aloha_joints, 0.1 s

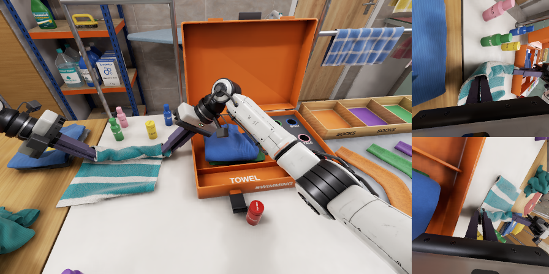R joints 59 3 -40 57 -109 81 -162, 581 75 839, 0 67 -74, -27 71 65, 12. L joints 53 37 -22 54 83 -99 -165, 575 296 833, 8 -66 -75, 20 -72 66, 4. Torso joints 292. Base. Head -5 42. Camera 153 -7 1268, 74 -7 -67, -9 -100 0
[0.919, 0.643, -0.377, 0.950, 1.443, -1.725, -2.881, 0.03, 1.031, 0.048, -0.697, 0.990, -1.897, 1.413, -2.823, 0.09, 0.292, 0.000, 0.000, 0.000, -0.088, 0.734]

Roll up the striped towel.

[0.922, 0.645, -0.379, 0.946, 1.440, -1.726, -2.884, 0.00, 1.030, 0.065, -0.682, 1.009, -1.895, 1.435, -2.822, 0.09, 0.292, 0.000, 0.000, 0.000, -0.087, 0.734]
